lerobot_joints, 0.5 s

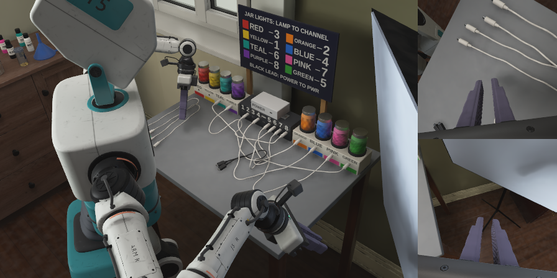R joints 106 88 -110 134 55 -60 -124, 470 -350 952, 65 0 -76, 0 -100 0, 17. L joints 98 88 -110 105 105 -89 -3, 301 421 862, -25 -25 -93, 26 91 -32, 17. Torso joints 342. Base. Camera 120 -908 1801, 16 77 -62, 96 -27 -9
{"right_j1.pos": 106.3, "right_j2.pos": 88.0, "right_j3.pos": -110.5, "right_j4.pos": 133.7, "right_j5.pos": 55.3, "right_j6.pos": -60.2, "right_j7.pos": -124.4, "right_grip.pos": 13, "left_j1.pos": 98.3, "left_j2.pos": 88.1, "left_j3.pos": -110.1, "left_j4.pos": 104.5, "left_j5.pos": 105.4, "left_j6.pos": -88.9, "left_j7.pos": -3.2, "left_grip.pos": 13, "t1.pos": 342.4, "forward.pos": 0.0, "left.pos": 0.0, "turn_left.pos": 0.0}

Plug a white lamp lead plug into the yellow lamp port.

{"right_j1.pos": 106.3, "right_j2.pos": 88.0, "right_j3.pos": -110.5, "right_j4.pos": 133.7, "right_j5.pos": 55.3, "right_j6.pos": -60.2, "right_j7.pos": -124.4, "right_grip.pos": 13, "left_j1.pos": 90.6, "left_j2.pos": 87.5, "left_j3.pos": -112.9, "left_j4.pos": 90.8, "left_j5.pos": 116.0, "left_j6.pos": -99.7, "left_j7.pos": 29.0, "left_grip.pos": 13, "t1.pos": 342.4, "forward.pos": 0.1, "left.pos": 0.0, "turn_left.pos": 0.0}
